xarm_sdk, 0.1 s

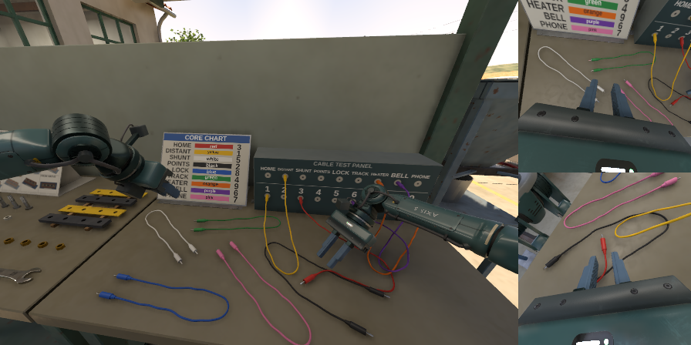R 477 -128 52, -41 60 -69, 82 58 1, 26. L 478 281 227, 60 -11 -79, -18 -98 1, 26. Base. Camera 121 11 467, 90 11 -43, 12 -99 0
right.set_servo_cartesian([476.7, -127.7, 51.9, 179.1, -46.5, 125.8])
right.set_gripper_position(198)
left.set_servo_cartesian([478.2, 280.6, 227.3, 179.5, -37.4, -10.0])
left.set_gripper_position(202)
base.move(0.0, 0.0, 0.0)

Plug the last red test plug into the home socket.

right.set_servo_cartesian([471.9, -121.2, 48.9, 180.1, -46.3, 125.1])
left.set_servo_cartesian([478.2, 280.7, 227.3, 179.5, -37.4, -10.0])
base.move(0.3, 0.0, 0.0)
